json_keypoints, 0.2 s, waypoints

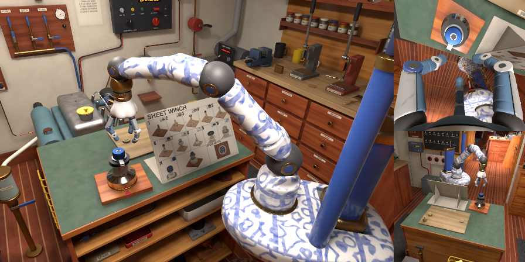R 603 -43 254, 1 0 -100, -83 -55 -1, 57, tips 0 -36 146, 32 18 147, -31 19 146. Base. Camera 212 720 793, 15 -84 -53, -98 -19 3
{"arm": {"points": [601.0, -42.9, 373.5, 634.7, -21.7, 253.9, 570.6, -64.3, 253.1], "thumb": [0.0, -36.2, 146.4], "index": [31.8, 18.1, 146.8], "middle": [-31.5, 18.7, 146.4]}, "base": [0.0, 0.0, 0.000]}

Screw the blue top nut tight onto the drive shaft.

{"arm": {"points": [581.8, -41.1, 381.3, 614.7, -19.9, 261.5, 550.4, -62.8, 261.1], "thumb": [0.0, -37.1, 146.7], "index": [31.6, 18.2, 146.9], "middle": [-31.6, 18.7, 146.3]}, "base": [0.1, 0.1, 0.000]}
